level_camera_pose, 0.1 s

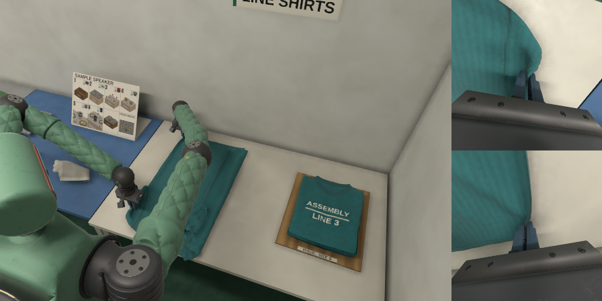R -225 1265 1337, 2 100 5, -94 0 34, 4. L -420 1262 876, 1 100 0, -94 1 34, 7. Base. Camera 2059, 0 72 70, 100 0 0
R444816584502600505406500534004 L395816469501600500406501534007 B500500500

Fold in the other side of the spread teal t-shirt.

R443817584502600505406500534006 L395816469500600500406500534008
